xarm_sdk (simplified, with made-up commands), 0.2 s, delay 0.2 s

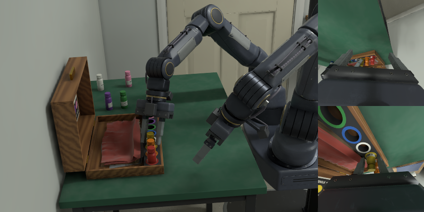R 527 199 51, 19 44 -88, -91 41 0, 37. L 374 350 110, 45 -27 -85, 52 85 0, 110. Base. Camera 508 1302 734, -1 -89 -46, -100 4 -6
right.set_servo_cartesian([526.8, 198.7, 51.4, 179.8, 28.7, -114.0])
right.set_gripper_position(285)
left.set_servo_cartesian([374.1, 349.7, 109.6, 179.7, 31.4, 148.6])
left.set_gripper_position(847)
base.move(0.0, 0.0, 0.0)

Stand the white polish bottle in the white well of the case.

right.set_servo_cartesian([524.0, 191.5, 82.8, 179.7, 28.7, -114.0])
right.set_gripper_position(308)
left.set_servo_cartesian([374.1, 349.8, 109.6, 179.7, 31.3, 148.6])
